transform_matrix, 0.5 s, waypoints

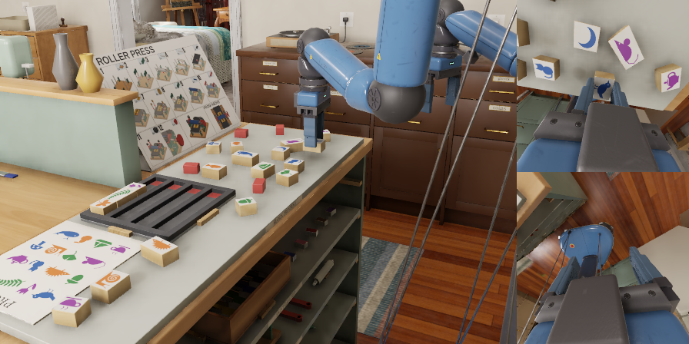R 314 -216 105, 0 0 -100, 0 -100 0, 94. L 412 125 60, 0 -1 -100, 46 -89 1, 33. Base. Camera -480 929 456, 76 -54 -37, -59 -81 -3
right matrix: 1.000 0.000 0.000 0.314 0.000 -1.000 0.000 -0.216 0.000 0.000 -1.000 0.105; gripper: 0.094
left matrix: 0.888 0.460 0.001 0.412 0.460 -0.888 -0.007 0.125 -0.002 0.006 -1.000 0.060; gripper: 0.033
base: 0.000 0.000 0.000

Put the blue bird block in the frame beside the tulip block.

right matrix: 1.000 0.000 0.000 0.314 0.000 -1.000 0.000 -0.216 0.000 0.000 -1.000 0.106
left matrix: 0.462 0.887 -0.004 0.439 0.887 -0.462 -0.004 0.286 -0.006 -0.002 -1.000 0.080; gripper: 0.024
